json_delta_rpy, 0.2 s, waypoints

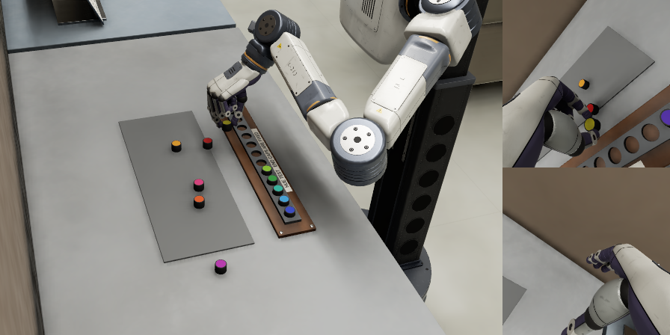R 626 -94 336, 0 0 -100, 100 0 0, 96, tips 15 -12 123, 21 106 124, 4 106 125, -13 107 122, -28 104 102. L 466 90 59, 0 13 -99, -100 7 1, 8, tips 15 -30 124, 15 -61 126, 7 -44 65, -10 -41 58, -21 -40 52. Camera 842 1191 887, -29 -72 -63, -94 33 5

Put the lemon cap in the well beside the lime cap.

{"right": {"position": {"x": -0.1, "y": 0.3, "z": 0.2}}, "left": {"position": {"x": -21.8, "y": 50.6, "z": -1.1}, "rotation": {"roll": -3.5, "pitch": -0.1, "yaw": 2.0}, "grip": 0.00, "thumb": {"thumb_x": 0.8, "thumb_y": -8.7, "thumb_z": -2.0}, "index": {"index_x": 0.8, "index_y": 8.3, "index_z": -2.3}, "middle": {"middle_x": 0.0, "middle_y": -1.0, "middle_z": -1.7}, "ring": {"ring_x": -1.0, "ring_y": -0.8, "ring_z": -0.9}, "little": {"little_x": 0.3, "little_y": -0.1, "little_z": -0.2}}}
